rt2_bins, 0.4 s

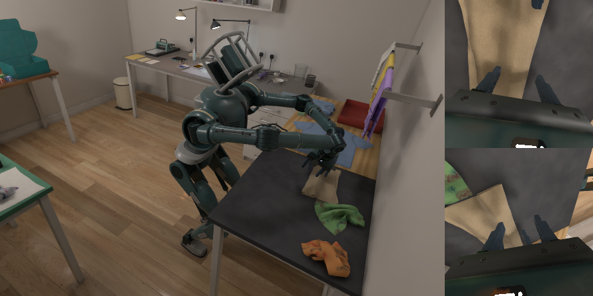R 502 12 868, -29 22 -93, -95 1 30, 62. L 527 114 803, -7 -21 -98, -100 1 7, 73. Base. Camera 576 -1010 1592, -39 73 -57, 86 50 6

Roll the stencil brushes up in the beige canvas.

0 128 128 128 128 128 128 112 128 128 113 128 128 128 85 128 128 128
